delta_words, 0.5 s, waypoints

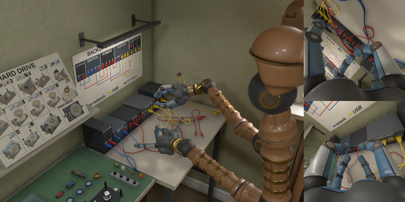R 37 804 1448, -90 39 19, 41 91 7, 43, tips 0 -31 179, 31 0 179, 0 32 179, -31 0 179. L 22 915 1242, -44 40 80, 23 92 -33, 3, tips 0 11 162, 116 0 177, -1 -11 161, -116 0 177. Base. Camera 1011, 0 49 87, 100 0 0

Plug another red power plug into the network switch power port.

R left 4 down 26 near 57 tipnear 19 ccw 3 tipleft 8t500501500i500500500m500500500r500500500 L left 31 up 26 away 3 tipaway 16 cw 16 tipleft 8 close 3t500488490i500500500m501520483r499500500 B500500500
